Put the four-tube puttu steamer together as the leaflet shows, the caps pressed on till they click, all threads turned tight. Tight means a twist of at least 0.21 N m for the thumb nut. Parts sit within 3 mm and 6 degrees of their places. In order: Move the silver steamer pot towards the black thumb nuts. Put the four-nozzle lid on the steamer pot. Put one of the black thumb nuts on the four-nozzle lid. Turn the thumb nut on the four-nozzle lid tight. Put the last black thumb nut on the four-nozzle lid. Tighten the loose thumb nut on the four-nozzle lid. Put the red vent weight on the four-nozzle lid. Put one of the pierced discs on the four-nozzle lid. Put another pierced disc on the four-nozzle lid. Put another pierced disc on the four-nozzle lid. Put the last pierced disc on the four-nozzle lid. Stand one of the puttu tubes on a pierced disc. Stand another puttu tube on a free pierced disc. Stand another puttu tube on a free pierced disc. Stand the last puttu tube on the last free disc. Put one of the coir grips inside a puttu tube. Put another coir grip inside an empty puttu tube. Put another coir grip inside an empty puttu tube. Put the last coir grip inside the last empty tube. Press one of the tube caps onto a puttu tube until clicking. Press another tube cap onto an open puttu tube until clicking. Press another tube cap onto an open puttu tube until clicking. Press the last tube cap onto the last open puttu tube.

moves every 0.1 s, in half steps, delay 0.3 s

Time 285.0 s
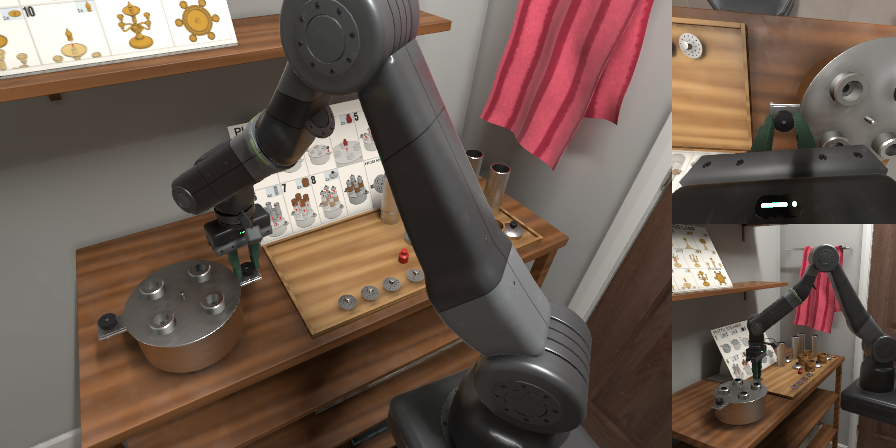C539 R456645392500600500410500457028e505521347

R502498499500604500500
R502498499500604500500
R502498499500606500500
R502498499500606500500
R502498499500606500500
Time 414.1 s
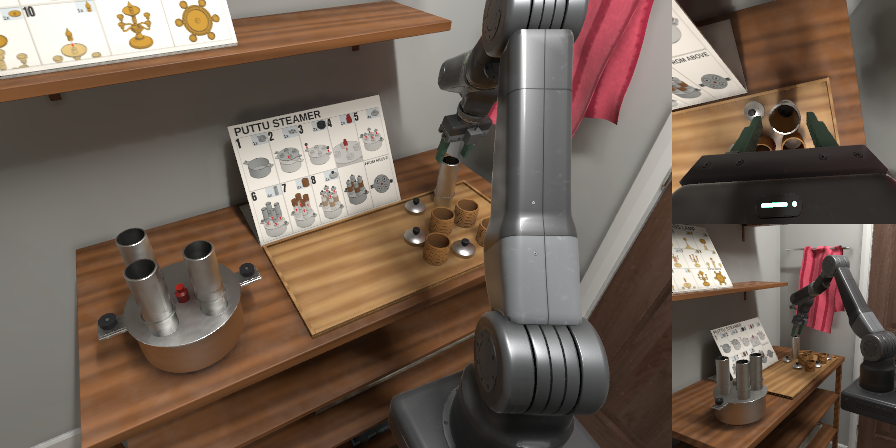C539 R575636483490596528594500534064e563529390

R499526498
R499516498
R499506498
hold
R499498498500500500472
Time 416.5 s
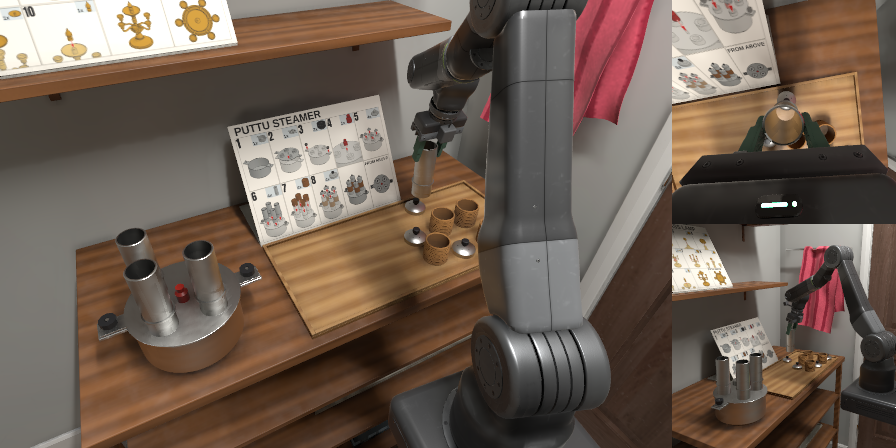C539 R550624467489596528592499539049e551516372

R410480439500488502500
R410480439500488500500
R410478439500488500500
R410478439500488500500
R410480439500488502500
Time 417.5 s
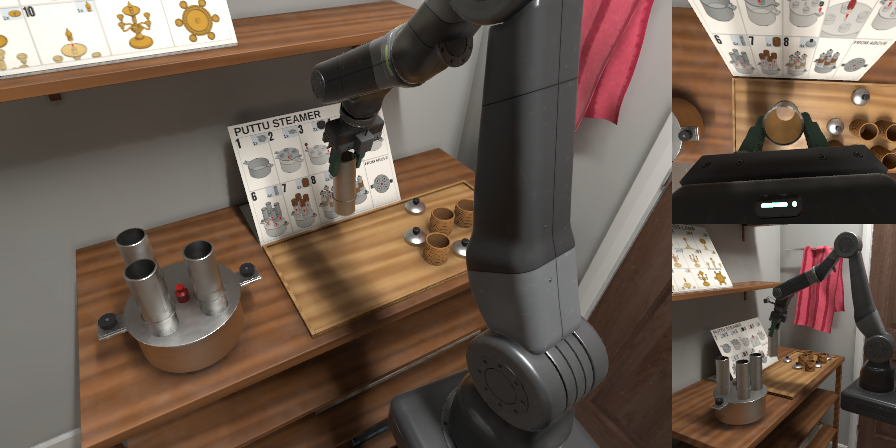C539 R500613435483596525581499558049e539507347

R410478439498488500500
R412478440500486500500
R411480442500486502500
R412482440500488502500
R412482440500490502500
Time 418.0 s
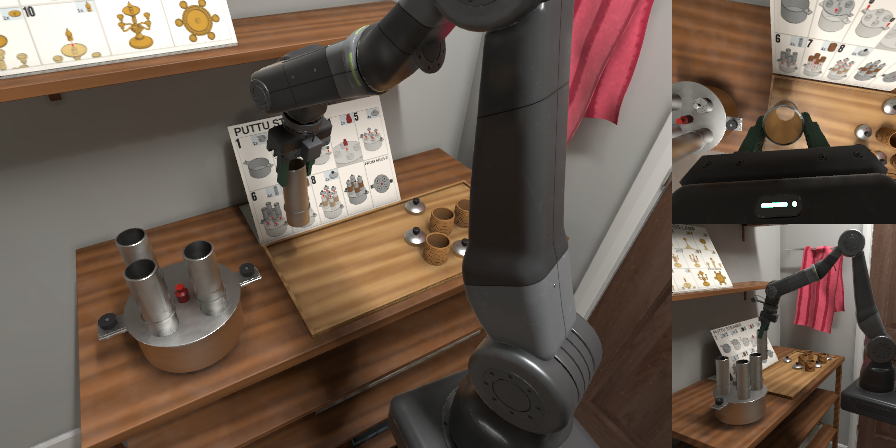C539 R472607417481596522573499568049e534507340

R411484442500490500500
R413486442500492500500
R416492445500494502500
R429498452500496502500
R443506462
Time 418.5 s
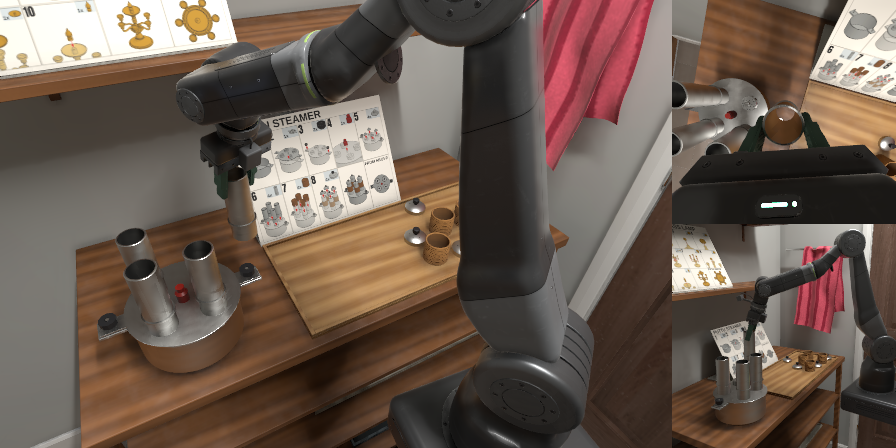C539 R449604402479596520567499575049e525509336

R463516475
R479524485
R492526492
R501524496
R504514499
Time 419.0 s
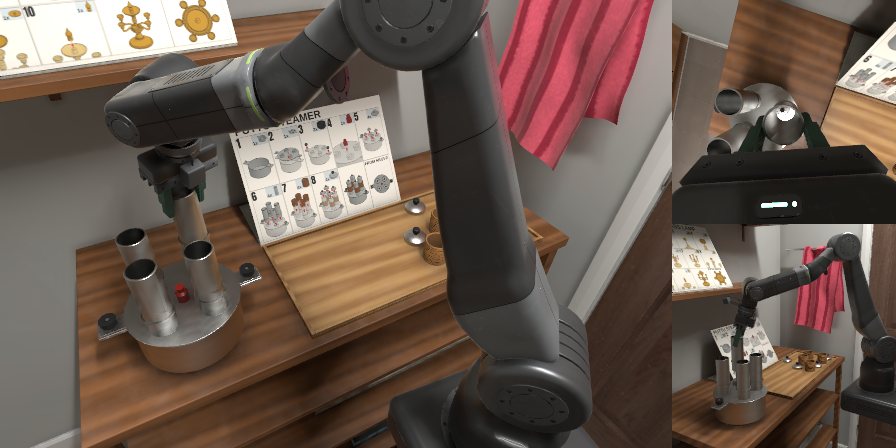C539 R432607392478596520565499576049e516512335

hold
R502498499
hold
hold
hold
R504498501
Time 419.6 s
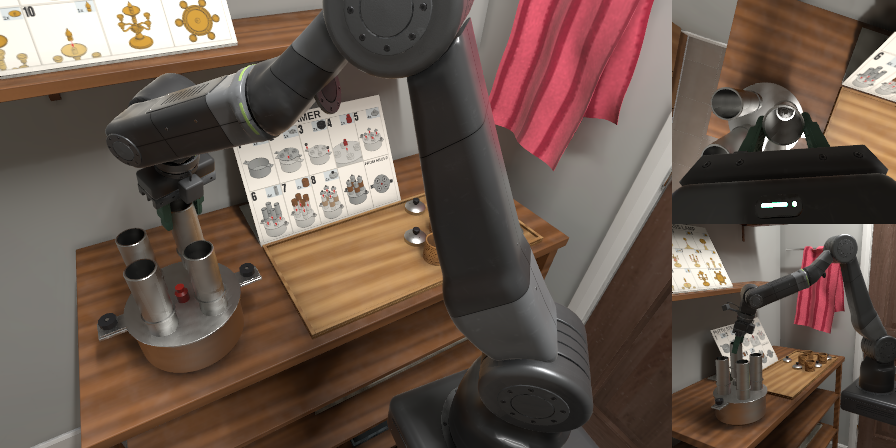C539 R432611391478596520565499576049e514513336

R506498501
hold
R504496499
hold
hold
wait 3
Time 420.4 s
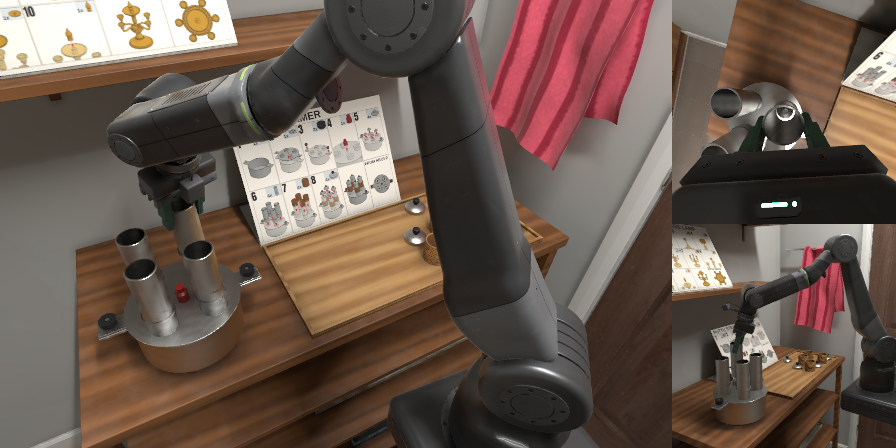C539 R432611391478596520565499576049e515513336

R502500500
R502504500
R502508500
R502510499
R502508499
R502508499
R502508499
R502508500
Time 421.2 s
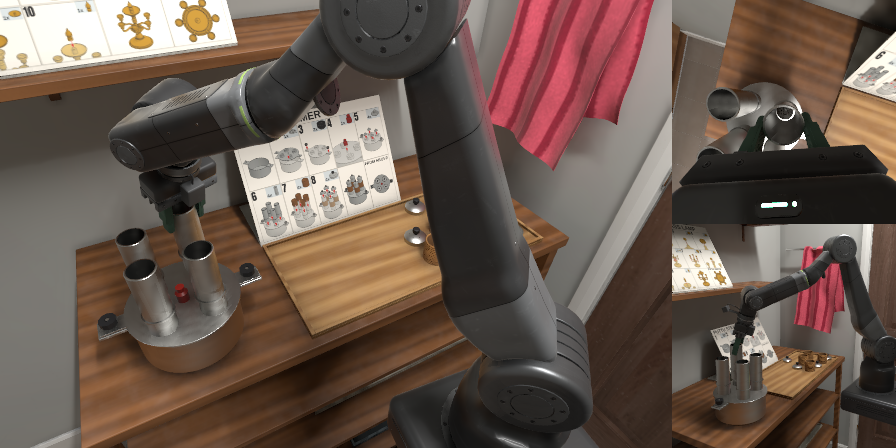C539 R432613392478596520565499576049e514513336

R502508500
R502508499
R504508499
R504508501
R502506500
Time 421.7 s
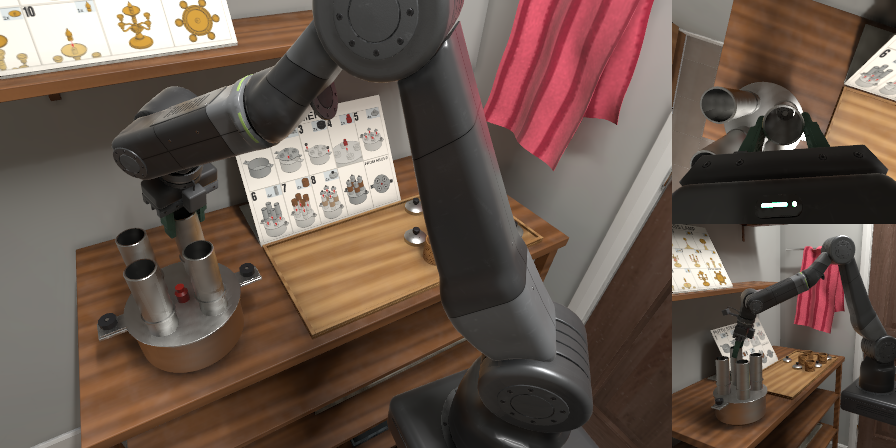C539 R432616392478596519565499576049e512514337

R502506500
R502508499
R502508499
R502506499
hold
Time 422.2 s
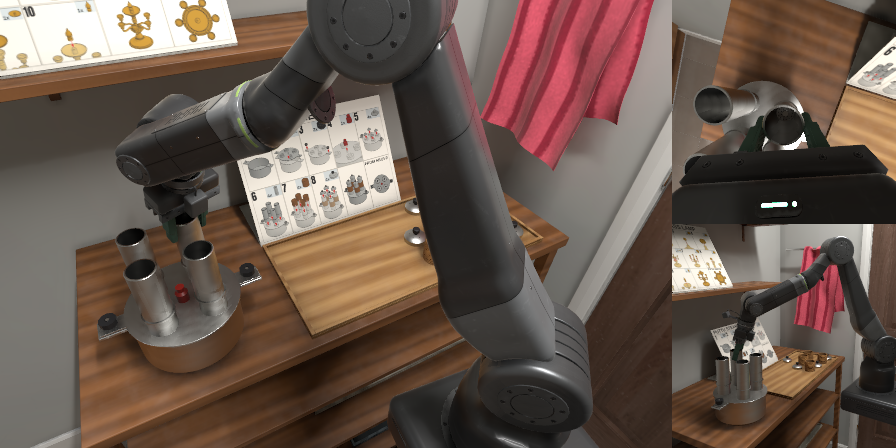C539 R432619392478596519565500576049e511515337

hold
R502500500500498500511
hold
hold
hold
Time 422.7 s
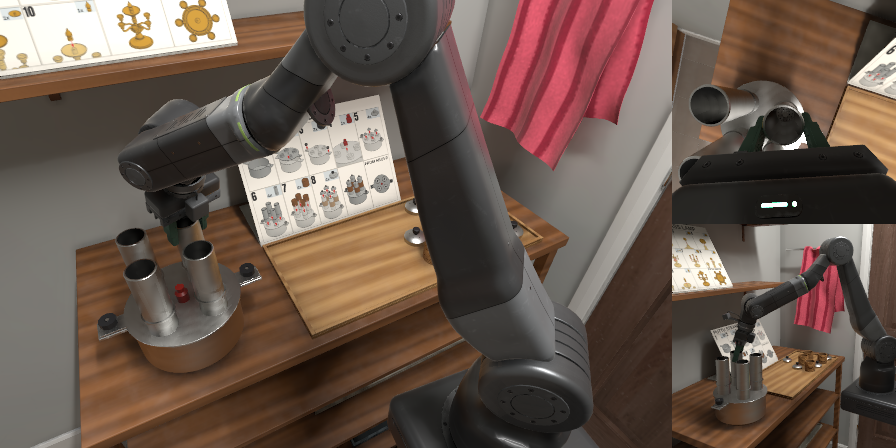C539 R432620392478596519565500576049e511515337

hold
hold
R504498499
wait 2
R502484499
R502468499
R508446502
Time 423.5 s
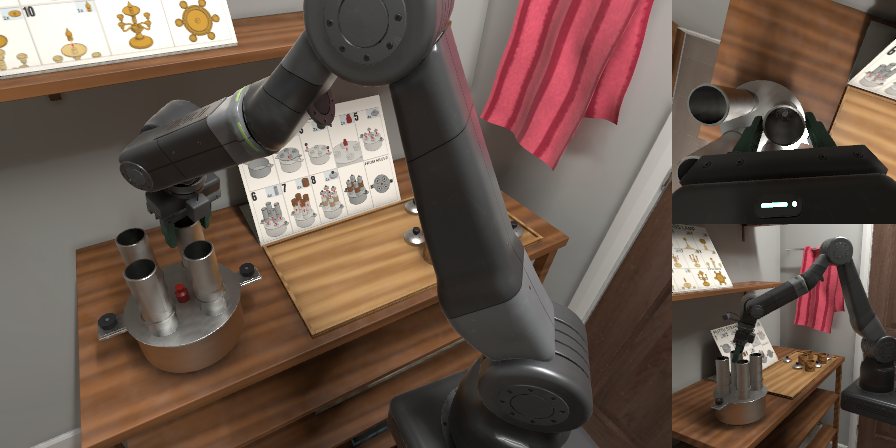C539 R432620392478596519564499576060e511515337

R519434505500502500513
R543442510
R564460517499500498500
R585484524
R598506528497500497500
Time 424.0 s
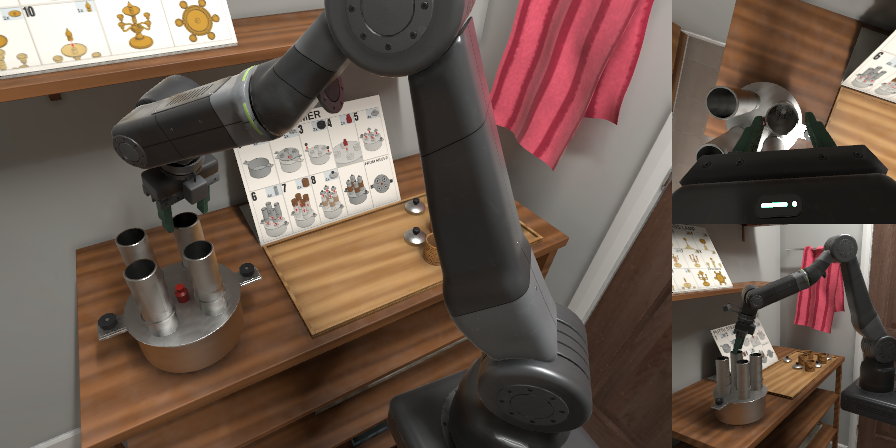C539 R435608392478595520565499576060e519511335

R602520529495500495500
R600526528495500495500
R600528528496500493500
R602526529496500493500
R603526527496500493500
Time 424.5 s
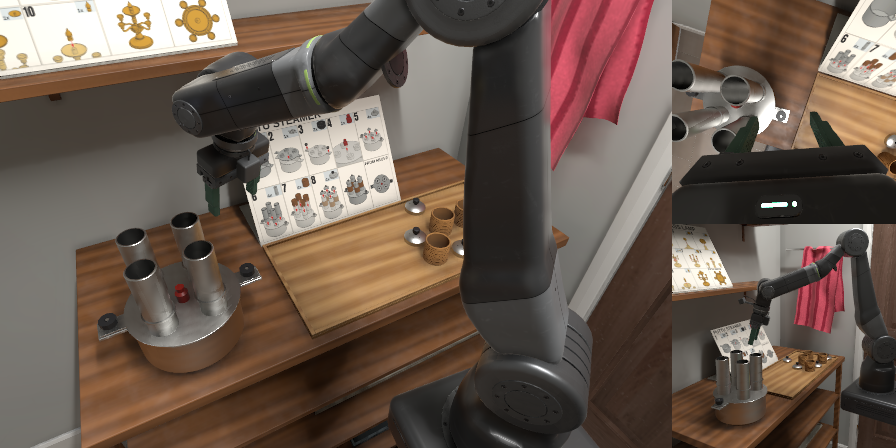C539 R459608400481597517565500576073e532506336

R603528527496500493500
R601528526496500493500
R601528526496500493500
R602526529496500493500
R602526529496502493500
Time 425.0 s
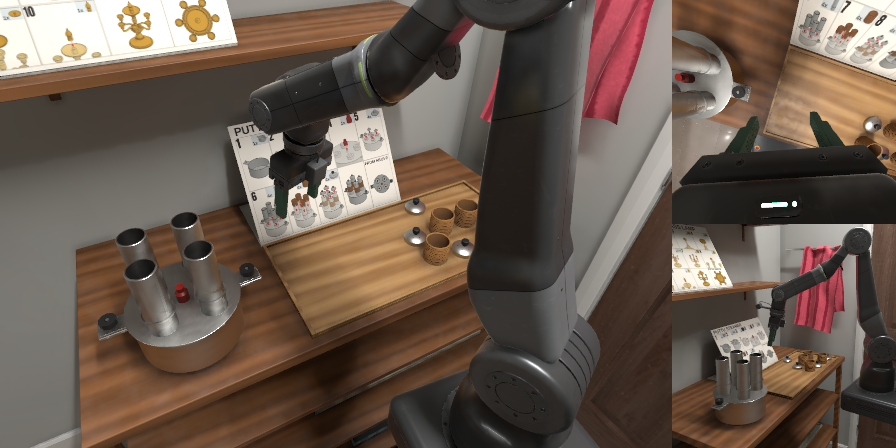C539 R487616407486598512564500576073e539505338

R600528528494502492500
R598528528494500492500
R600528528496500493500
R603528527496500493500
R601528526496500493500
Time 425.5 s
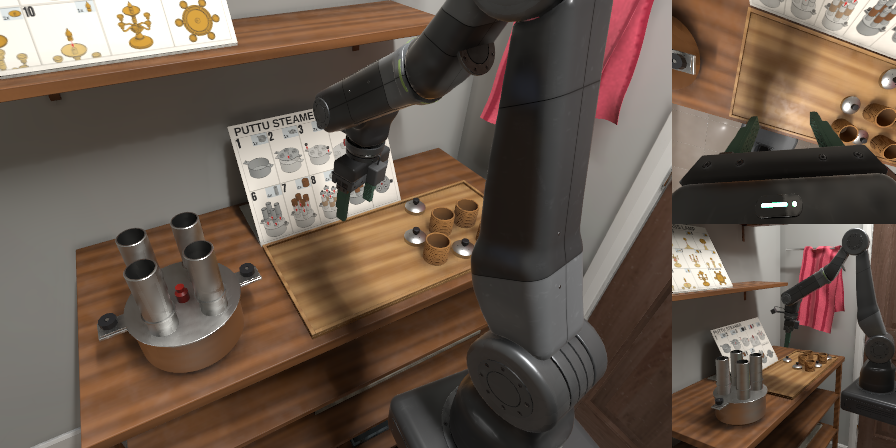C539 R518625416492600506565500576073e544506346

R598528528496500493500
R596534527496500493500
R590540526498500493500
R577546523499500496500
R560552516
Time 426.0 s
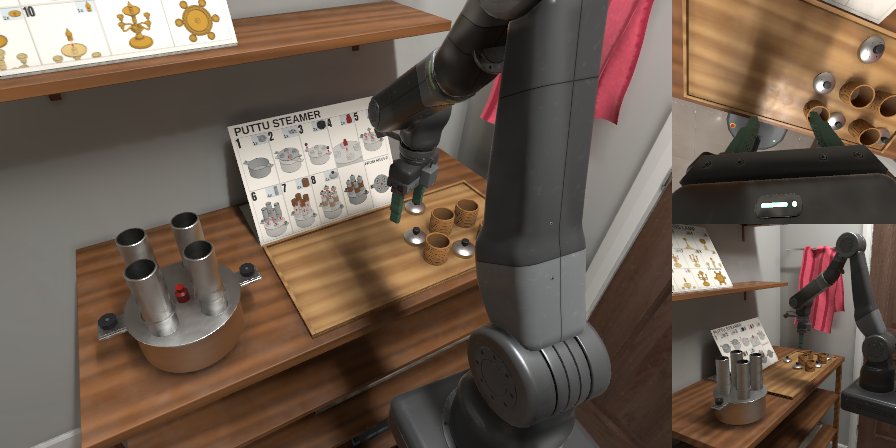C539 R545633423498600501565501576073e549509357

R540558512
R523560506500500498500
R508548502
R500532498
R500516498
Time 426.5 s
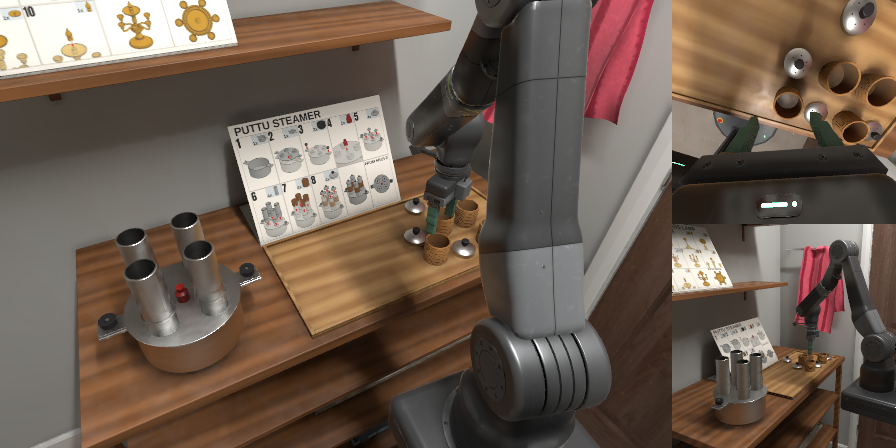C539 R559647428499600500565501576073e552516372

R500504498
hold
hold
hold
hold
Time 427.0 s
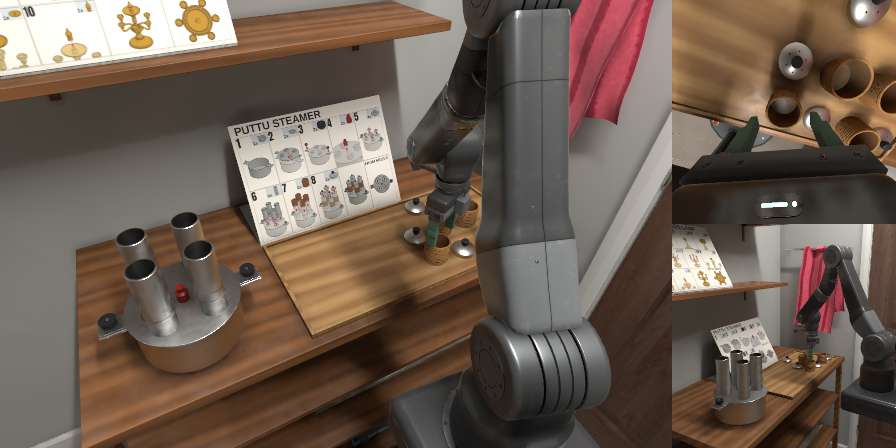C539 R560653428500600500565500576073e552518376

R497498495
hold
R499500498
hold
hold
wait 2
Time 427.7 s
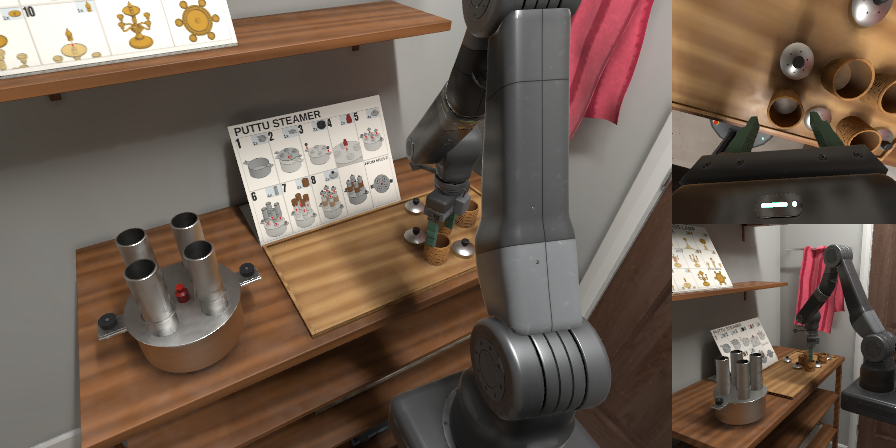C539 R560653428500600500565500576073e551518376

hold
R500508500
R500520500
R500532502
R500536500
R500528500
R500520498
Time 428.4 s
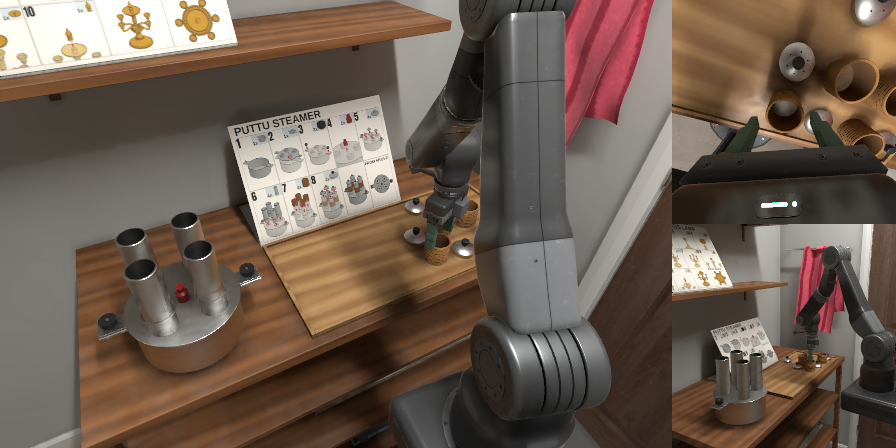C539 R560658428500600500565500576073e551520379

hold
R500502498
hold
R500500498500500500472
hold
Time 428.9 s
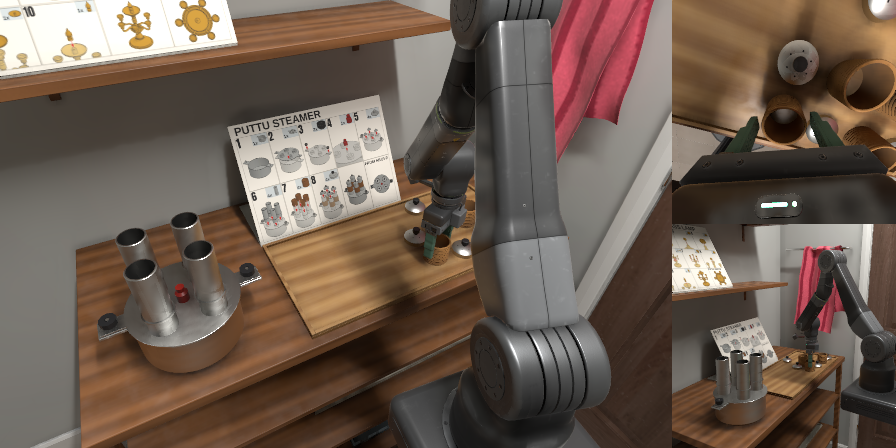C539 R560662428500600500565500576073e550523383

hold
hold
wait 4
R499484498
R497466497
R481446491
